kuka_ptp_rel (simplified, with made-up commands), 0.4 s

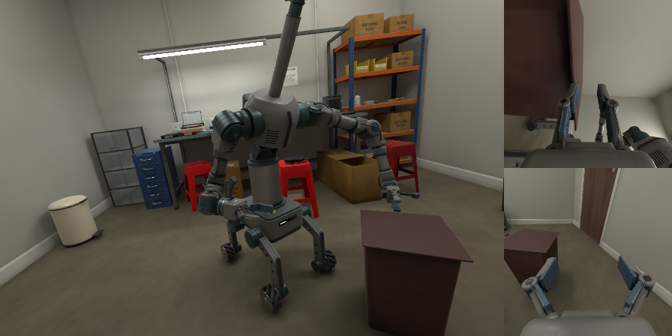R joints -7 1 36 135 -82 57 -81, 410 -289 588, 86 50 -8, 50 -85 18, 96. L joints 84 62 -125 71 -134 -75 105, 496 342 423, 53 -85 -1, 1 -1 100, 33. Torso joints 29. Base. Camera 887 -608 893, -83 50 -26, 54 83 -12

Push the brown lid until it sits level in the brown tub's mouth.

L: PTP_REL {A1 6.75, A2 9.56, A3 -0.68, A4 10.20, A5 -5.22, A6 3.65, A7 3.28}
